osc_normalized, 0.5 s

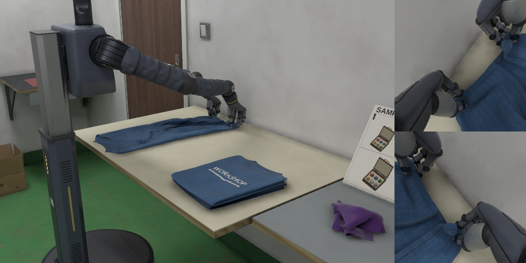R 719 -114 816, -10 -4 -99, 93 34 -11, 2, tips 15 35 125, 24 52 126, 4 52 127, -12 47 122, -28 49 109. L 715 62 817, -10 4 -99, -94 33 11, 0, tips 15 -39 125, 22 -53 126, 4 -51 126, -13 -47 122, -27 -48 110. Base. Camera -553 -1759 1489, 51 80 -32, 84 -55 -2

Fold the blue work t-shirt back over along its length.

[-0.017, -0.001, 0.154, 0.005, -0.025, -0.002, 1.00, 0.000, 0.000, 0.000, 0.000, 0.000, 0.000, 0.000, 0.000, 0.000, 0.000, 0.000, 0.000, 0.000, 0.000, 0.000, -0.015, 0.002, 0.159, -0.011, -0.022, -0.001, 1.00, 0.000, 0.000, 0.000, 0.000, 0.000, 0.000, 0.000, 0.000, 0.000, 0.000, 0.000, 0.000, 0.000, 0.000, 0.000, 0.000, 0.000, 0.000]
